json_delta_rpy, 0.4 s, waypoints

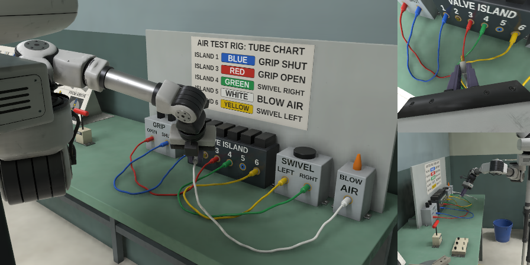R 701 91 118, 45 36 -82, 60 -80 -2, 14. Base. Camera 16 -583 521, 68 66 -33, 69 -72 -1

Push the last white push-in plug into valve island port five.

{"arm": {"position": {"x": 78.1, "y": -34.3, "z": -25.7}, "rotation": {"roll": 0.0, "pitch": 0.1, "yaw": -28.2}, "grip": 0.00}}
